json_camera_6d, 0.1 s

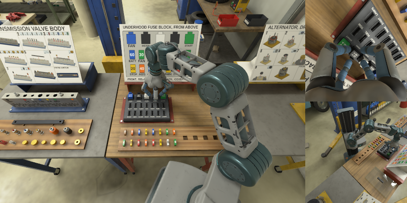R 15 -45 740, 0 58 81, -100 1 -1, 47, tips 0 -33 157, 30 0 157, 0 32 157, -31 0 157. Base. Head 29 54. Camera 676, 0 -58 -81
{"arm": {"position": [0.015, -0.045, 0.740], "rotation": [0.020, 0.813, -0.582, -1.000, 0.015, -0.013], "gripper": 0.047, "thumb": [0.000, -0.033, 0.157], "index": [0.030, 0.000, 0.157], "middle": [0.000, 0.032, 0.157], "ring": [-0.031, 0.000, 0.157]}, "base": [0.000, 0.000, 0.000], "head": [0.505, 0.950]}

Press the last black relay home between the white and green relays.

{"arm": {"position": [0.015, -0.050, 0.734], "rotation": [0.019, 0.811, -0.584, -1.000, 0.015, -0.011], "gripper": 0.046, "thumb": [0.000, -0.032, 0.157], "index": [0.031, 0.000, 0.158], "middle": [0.000, 0.032, 0.157], "ring": [-0.031, 0.000, 0.157]}, "base": [0.000, 0.000, 0.000], "head": [0.505, 0.950]}
